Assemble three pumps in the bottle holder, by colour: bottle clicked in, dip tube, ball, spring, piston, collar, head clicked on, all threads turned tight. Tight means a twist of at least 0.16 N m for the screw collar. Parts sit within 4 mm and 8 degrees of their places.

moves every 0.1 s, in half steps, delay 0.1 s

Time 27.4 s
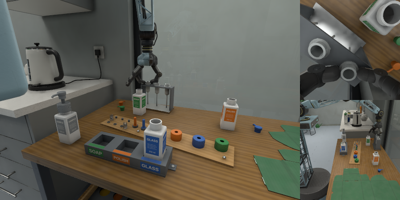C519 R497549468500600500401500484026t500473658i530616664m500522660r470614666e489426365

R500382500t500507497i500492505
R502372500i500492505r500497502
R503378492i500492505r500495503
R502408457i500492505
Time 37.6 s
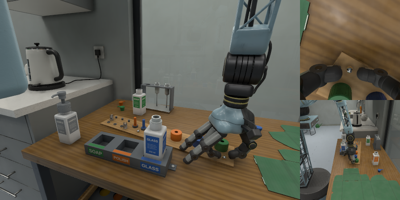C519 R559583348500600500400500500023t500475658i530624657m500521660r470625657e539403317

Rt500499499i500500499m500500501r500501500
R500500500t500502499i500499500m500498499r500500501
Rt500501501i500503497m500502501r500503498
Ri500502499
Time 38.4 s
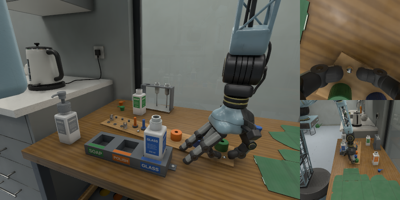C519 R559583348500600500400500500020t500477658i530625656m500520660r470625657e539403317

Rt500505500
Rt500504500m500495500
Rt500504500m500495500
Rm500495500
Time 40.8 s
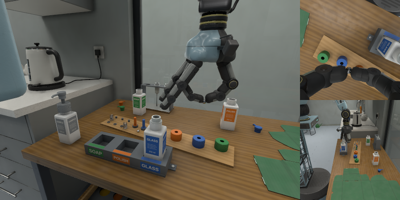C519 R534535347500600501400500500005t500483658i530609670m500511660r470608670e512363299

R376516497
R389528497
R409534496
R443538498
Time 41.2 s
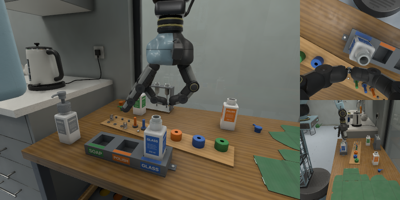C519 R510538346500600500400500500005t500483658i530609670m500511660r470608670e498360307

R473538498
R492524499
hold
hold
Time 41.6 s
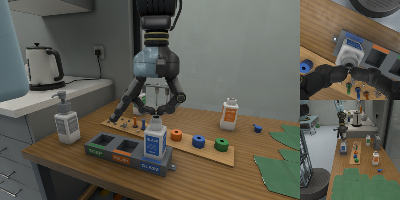C519 R504544346500600500400500500005t500483658i530609670m500511660r470608670e495363315

hold
hold
R502502502
R502506500
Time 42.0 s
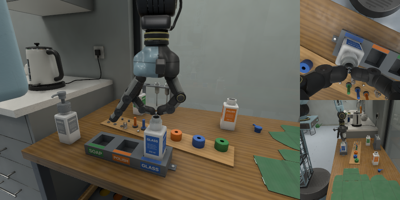C519 R504544346500600500400500500005t500483658i530609670m500511660r470608670e496363315

R502510500
R500510500
hold
R500502500
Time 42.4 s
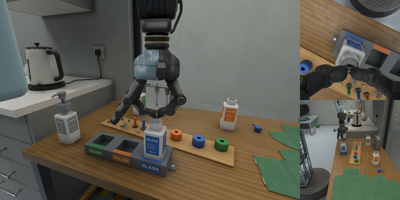C519 R505546346500600500400500500005t500483658i530609670m500511660r470608670e496365317

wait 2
Rt500502499i500501499m500497498
R500502500t500501500i500501500m500499500
Rt500499500i500501500m500501500
hold
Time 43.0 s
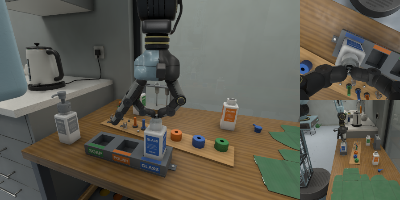C519 R505546346500600500400500500005t500483658i530608670m500511660r470608670e496365317

Rt500498500m500502500
Rt500497500
Rt500493500i500502499m500507500r500501499
R498498500t500490500i500508494m500512500r500508494
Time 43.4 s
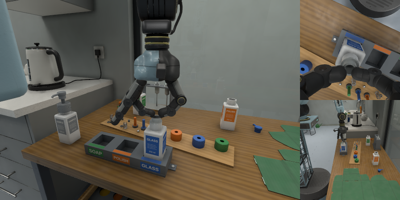C519 R505546346500600500400500500008t500481658i530608670m500513660r470608670e496365317

R491482511500504500500t500487500i500511492m500513500r500511492
R482466529500512500500t500492500i500512490m500507500r500512491
R466474559500522500500t500499500i500509492r500509493
R447494586500532500500i500506495
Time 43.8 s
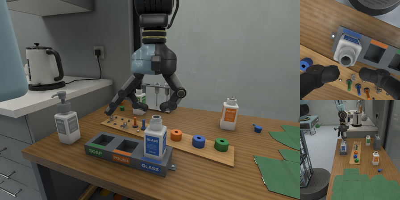C519 R502542350500600500400500506031t500470658i530620661m500525660r470620661e494363316

R439508603500536500500t500503500r500503497
R438510605500538500500r500503497
R439520601500540500500r500504497e441534571
R440536597500540502500e442544577
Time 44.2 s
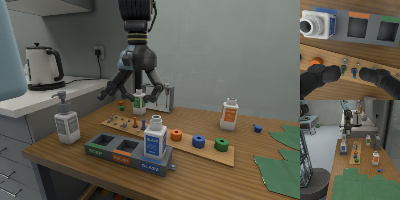C519 R490543371500600500405500532029t500473658i530624657m500525660r470621660e483366326

R446556590502540502500i500500499r500502498e446558580
R452570581502540500500r500501499e454568581
R459578568502536500500i500502498e460574576
R464578559502532500500i500503497e465572567
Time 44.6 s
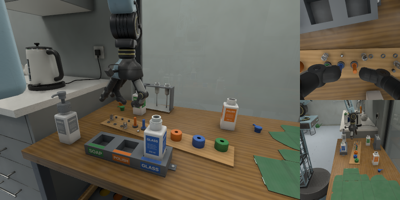C519 R478558390500600499421500561029t500473658i530621661m500525660r470625657e470381347

R472562544502526500500i500503497
R482542531502518500500i500505496
R494520515
Ri500505496
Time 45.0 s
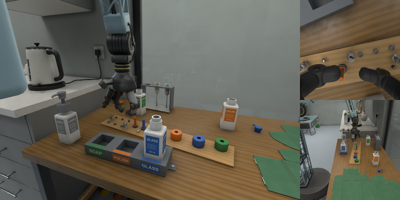C519 R474567398500600500430500571029t500473658i530623659m500525660r470625657e465391354

hold
R500500498i500501499
hold
hold
R500524500
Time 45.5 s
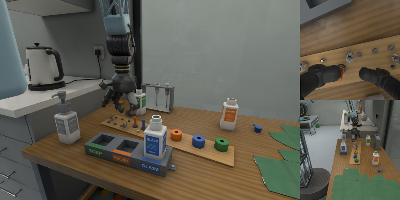C519 R474567398500600500430500571029t500473658i530625657m500525660r470625657e465391354

R498548502
R498562502
R500556502
R500544498
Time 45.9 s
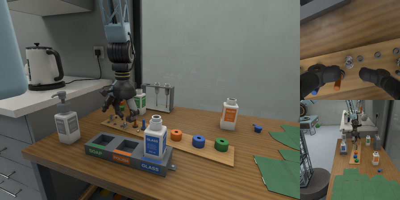C519 R474575398500600500429500571029t500473658i530625657m500525660r470625657e466397358

R500530498
R500514500
hold
hold
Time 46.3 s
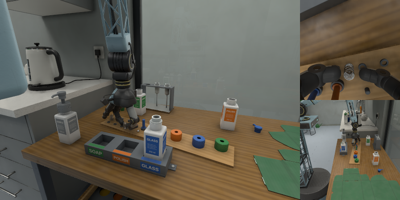C519 R474582398500600500429500571029t500473658i530625657m500525660r470625657e467403362

hold
R500500500
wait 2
Rt500503500m500497500
R500502500t500505500m500495500
Rm500495500
Rt500504500m500495500
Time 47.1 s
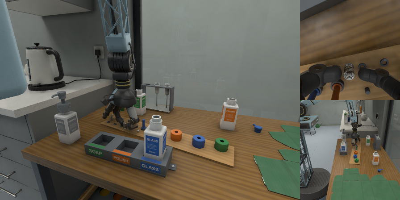C519 R474582398500600500429500571024t500475658i530625657m500523660r470625657e467403362

Rm500495500
Rt500503500m500495500
Rt500503500m500495500
R500494500t500500499m500499499
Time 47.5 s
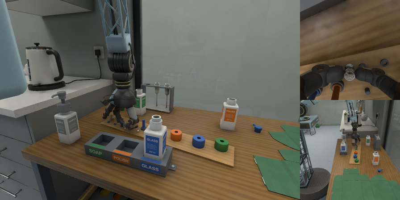C519 R474583398500600500429500571015t500479658i530625657m500517660r470625657e467403362

R503470495t500502498i500497503m500495497r500496503
R509440489498500502500t500505496i500493506m500491494r500493506
R519412473497502505500t500506497i500493506m500490495r500492506
R526398456495502507500t500507497i500492506m500489495r500492506
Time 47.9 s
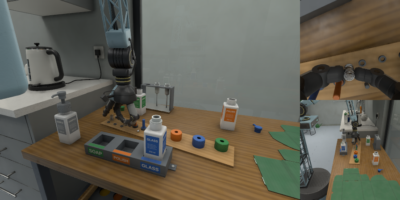C519 R474577397499600500429500571013t500480657i530622659m500515659r470621660e468398359

R531390449495500509500i500492506r500492506
R535390447493500509500i500492506r500492505
R540396440491500509500i500492505r500492505e541420416
R545408431491500509500i500492505r500492505e539430416
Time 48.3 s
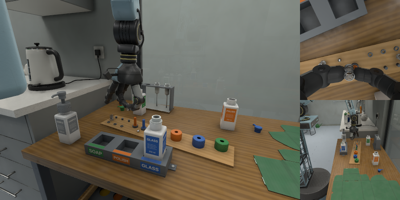C519 R480555387494600497430498571011t500480657i530612667m500515659r470611667e476379343

R553432416491500511500i500493504r500492505e548444421
R562456403491500511500i500493504r500492505e557460430
R567480396491500511500i500494503r500492504
R566494394493500509500
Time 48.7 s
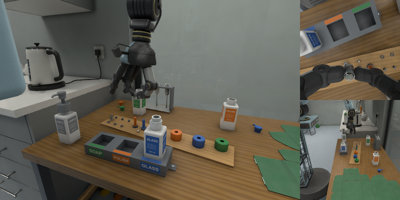C519 R492539368487599492430497571011t500480657i530602673m500515659r470600674e489366323

R561502403493500507500i500496502r500496502
R553504416493500507500i500496502
R535518445
R518528471
